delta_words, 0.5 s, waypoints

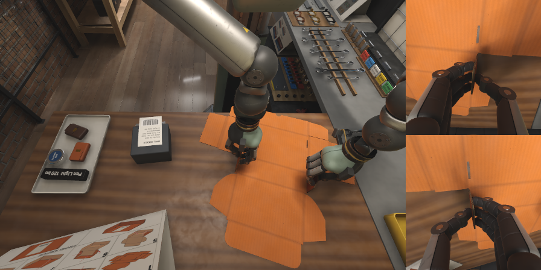R 132 550 261, 7 99 -12, 95 -11 -28, 0, tips 0 -9 145, 23 6 146, 0 6 147, -23 6 147. L 352 551 191, -11 99 -5, 95 9 -30, 0, tips 0 9 144, 23 -6 146, 0 -6 147, -23 -6 146. Base. Camera 612, 1 86 52, 100 -2 0

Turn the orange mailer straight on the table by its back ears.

R right 24 near 17 ccw 14t500516492i500495498m500490496r500490496 L right 35 up 1 away 42 ccw 15t500485493i500507497m500509496r500506498 B500500500
